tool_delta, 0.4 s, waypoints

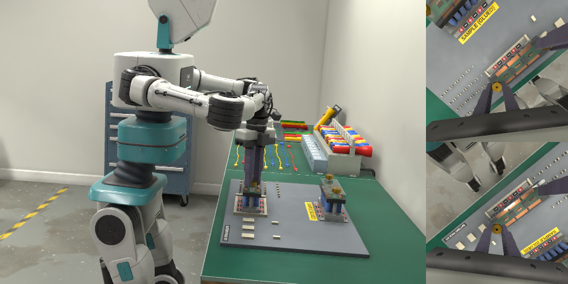R 147 434 1616, 0 100 0, 78 0 63, 25. L 162 434 1782, 0 100 0, -62 0 -79, 26. Base. Camera 554, 1 19 98, 100 -5 0

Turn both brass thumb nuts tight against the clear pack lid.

R499500500500500598493 L500500501501501598474
